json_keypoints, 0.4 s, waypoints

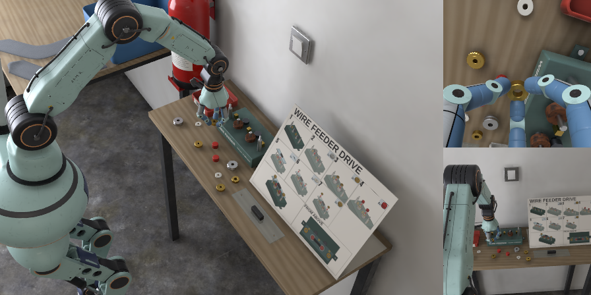R 522 -18 85, 0 -1 -100, 98 -17 1, 19, tips 0 -17 146, 15 9 146, -15 9 146. Base. Camera -75 -1178 1361, 32 60 -73, 88 -47 1
{"arm": {"points": [521.9, -16.9, 204.7, 503.3, -14.2, 84.6, 541.6, -20.9, 84.8], "thumb": [0.0, -16.6, 146.3], "index": [15.4, 8.9, 145.8], "middle": [-15.4, 9.4, 146.1]}, "base": [0.0, 0.0, 0.000]}

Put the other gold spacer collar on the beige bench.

{"arm": {"points": [502.9, 6.1, 145.1, 490.9, 7.3, 25.2, 514.2, 4.2, 25.1], "thumb": [0.0, -8.6, 143.3], "index": [5.8, 3.9, 141.2], "middle": [-4.9, 3.2, 140.5]}}
